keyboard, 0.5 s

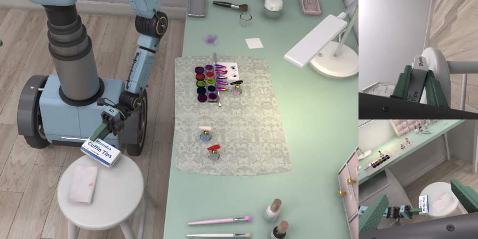R -497 672 723, 86 36 -35, -43 15 -89, 110. L -268 1078 746, -56 9 -83, 4 100 8, 25. Camera 1569, 2 79 62, 100 -3 0

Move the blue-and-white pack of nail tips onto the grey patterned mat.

L> d23 r80 s28 i5 q13 l2 x3
